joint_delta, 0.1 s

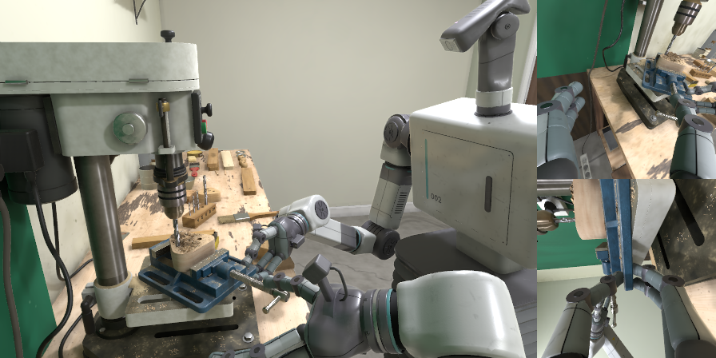R joints 17 0 -13 115 -144 42 -29, 629 14 972, 80 58 -11, -9 -6 -99, 6, tips 0 -10 145, 12 11 147, -12 14 146. L joints 36 25 7 102 -111 72 -117, 677 229 1037, 68 -64 -35, -64 -76 14, 121, tips 0 71 146, 12 -68 147, -12 -68 147. Torso joints 188. Camera 760 565 1338, -28 -90 -32, -95 30 -1

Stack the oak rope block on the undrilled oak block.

R485510505522507506501503t500497499i500501499m500501499 L519473499563412549787494t500493502i500505502m500505502
